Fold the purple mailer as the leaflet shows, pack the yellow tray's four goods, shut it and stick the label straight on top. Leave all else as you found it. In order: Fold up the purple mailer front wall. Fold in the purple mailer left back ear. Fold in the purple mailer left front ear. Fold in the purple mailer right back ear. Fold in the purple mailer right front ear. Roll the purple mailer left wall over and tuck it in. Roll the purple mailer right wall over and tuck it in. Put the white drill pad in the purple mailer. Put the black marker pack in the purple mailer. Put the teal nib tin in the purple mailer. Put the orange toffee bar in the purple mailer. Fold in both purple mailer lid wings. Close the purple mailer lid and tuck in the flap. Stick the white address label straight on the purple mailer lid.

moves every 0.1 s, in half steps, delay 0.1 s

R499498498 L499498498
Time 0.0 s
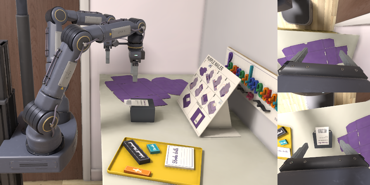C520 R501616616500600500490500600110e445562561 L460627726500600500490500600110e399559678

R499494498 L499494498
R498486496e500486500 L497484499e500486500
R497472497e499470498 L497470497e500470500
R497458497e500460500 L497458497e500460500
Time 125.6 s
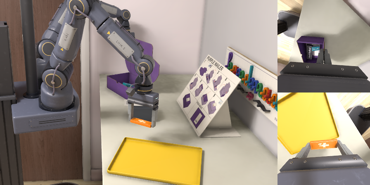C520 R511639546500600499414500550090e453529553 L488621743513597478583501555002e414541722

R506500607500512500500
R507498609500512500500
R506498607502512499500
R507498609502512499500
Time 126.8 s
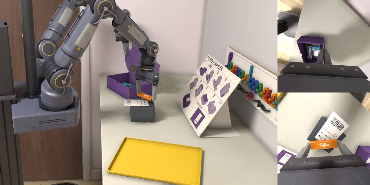C520 R516639617500600499430500571090e466531579 L488621743513597478583501555002e414541722

R506500607502510499500
R507498609500512500500
R504498608500512500500
R495498607502512499500
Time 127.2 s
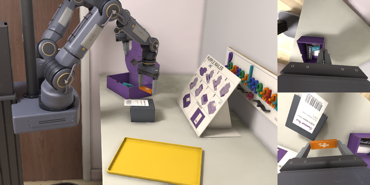C520 R518639641500600499436501577090e471535594 L488621743513597478583502555002e414541722

R486498607502510499500
R477498605502510499500
R470500603502510499500
R464500601
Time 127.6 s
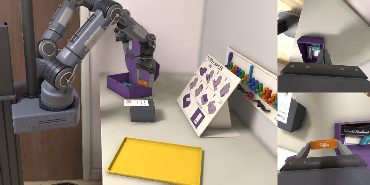C520 R514639664500600500443500582090e471541609 L488621743513597478583502555002e414541722

R463500600
R463504600
R465514592
R472546570
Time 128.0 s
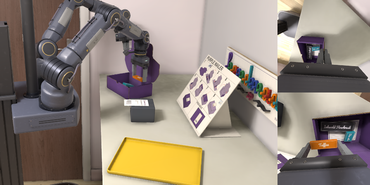C520 R507640686500600500444500583090e469548624 L488621743513597478583502555002e414541722

R481578541
R494582516
R498570501
R500546496
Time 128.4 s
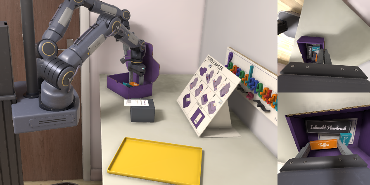C520 R504656695500600500444500583090e469559634 L488621743513597478583502555002e414541722

R498530496
R498514496
R498504496
hold
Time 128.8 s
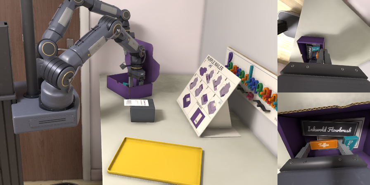C520 R503662695500600500444500583090e470562636 L488621743513597478583501555002e414541722

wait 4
R500498496
hold
R500498496
hold
hold
R499498498500500500506
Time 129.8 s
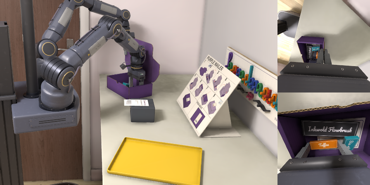C520 R504662694500600500444500583090e470562636 L488621743513597478583501555002e414541722

hold
hold
hold
hold
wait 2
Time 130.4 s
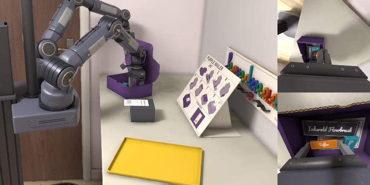C520 R504662694500600500444500583096e470562636 L488621743513597478583501555002e414541722

hold
R499494498500500500460
R498472496500500500460
R496448495500500500460
R496438495500500500460
R496438495502496499460
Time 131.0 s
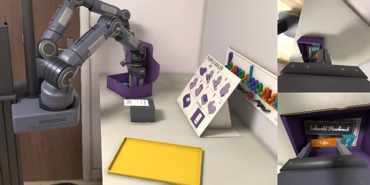C520 R503656694500600500444500583078e469559634 L488621743513597478583501555002e414541722

R500438496508484499467
R503438492513470499500
R510442483514464498500
R517448475516464497500
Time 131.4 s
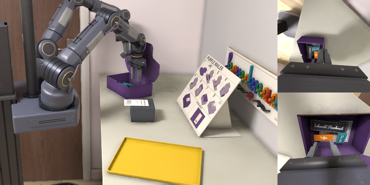C520 R503643694501600505435497576035e468552628 L488621743513597478583501555002e414541722

R523456468516464497500
R529462461516464497500
R531466457516464497500
R531472457515464495500
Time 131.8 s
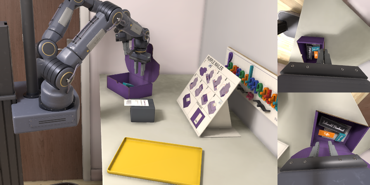C520 R508633687500599517417490554030e472545615 L488621743513597478583501555002e414541722

R530472460515464495500
R530472458516466497500
R531470457516466497500
R530472458516464497500
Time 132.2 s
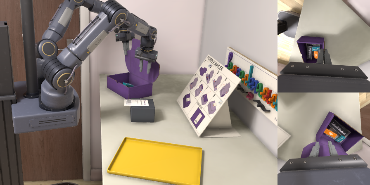C520 R515627679497596528405488529030e477543601 L488621743513597478583501555002e414541722

R530472458516464497500
R531470456516464497500
R529470456516464497500
R529472461516464497500
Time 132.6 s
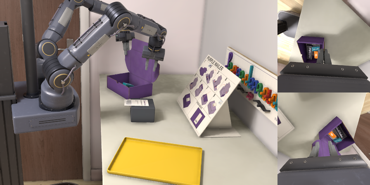C520 R522621670490592538401488501030e482544588 L488621743513597478583501555002e414541722

R537476475516464497500
R541486495516464497500
R534500522514464496500
R527508541515464495500
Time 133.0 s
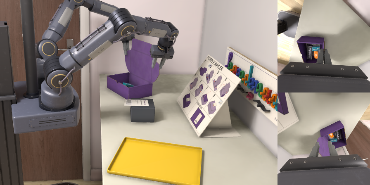C520 R530617665480587545404492474030e488550583 L488621743513597478583501555002e414541722

R515510539516466497500
R507506525514470498500
R503502512510480498500
R500500504
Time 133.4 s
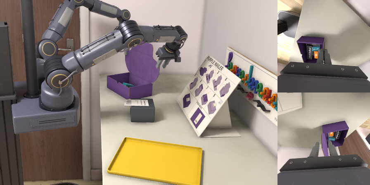C520 R535618672471583548412497452030e495562591 L488621743513597478583502555002e414541722

hold
hold
hold
hold
hold
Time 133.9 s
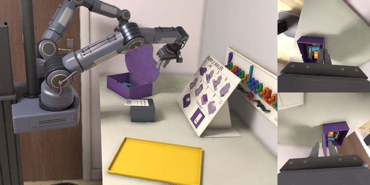C520 R535619673469582548416499447030e495563592 L488621743513597478583501555002e414541721

R494514511500496500500
R491532524500494500500
R487544530
R485540524
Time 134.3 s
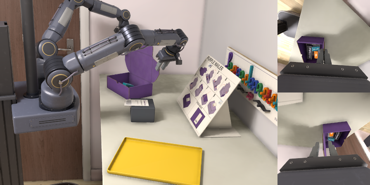C520 R534623677467582547417499444030e496566594 L488621743513597478583502555002e414541722

R487524515
hold
hold
R498498496500500500495
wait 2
